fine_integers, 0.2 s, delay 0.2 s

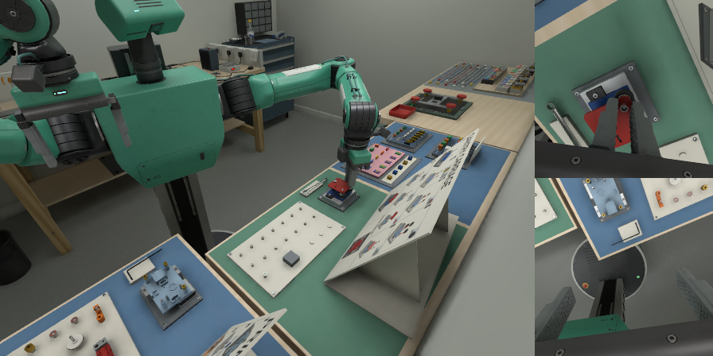R 363 -177 341, 0 0 -100, 0 -100 0, 110. L 446 426 69, 0 0 -100, 92 -40 0, 14. Camera 891 -115 556, -71 40 -58, 52 85 -5
36307,-17664,34114,31399,-9,-40,11000,44601,42597,6893,-26281,-17199,-20,1393

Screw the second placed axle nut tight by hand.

36320,-17680,34107,31408,-9,-27,11000,44587,42620,6919,-17331,-26256,-70,1393
